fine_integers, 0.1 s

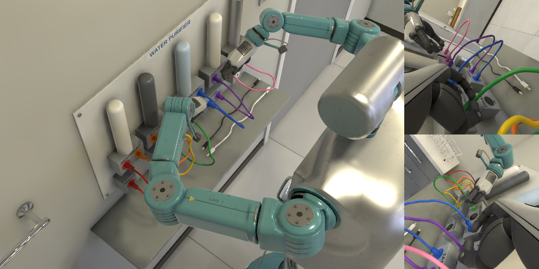R 501 -194 1178, 28 17 -94, 10 97 21, 7, tips 17 31 106, 18 63 108, 6 44 74. L 515 -3 1132, 32 0 -95, 0 100 0, 0, tips 19 -38 107, 21 -53 109, 7 -45 62. Base. Camera -46 673 2273, 35 -47 -81, -80 -61 0
50084,-19366,117789,1886,28486,2787,723,1733,3115,10621,1773,6302,10758,634,4374,7430,51499,-335,113204,-13,28145,20,0,1883,-3798,10657,2111,-5328,10858,669,-4524,6249,0,0,0

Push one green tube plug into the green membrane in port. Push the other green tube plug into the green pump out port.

50080,-19348,117785,1886,28488,2785,724,1725,3051,10699,1740,6351,10742,629,4378,7425,52019,245,113024,-20,28150,28,0,1889,-4527,10248,2083,-4622,10436,669,-4460,6270,18,1,-1
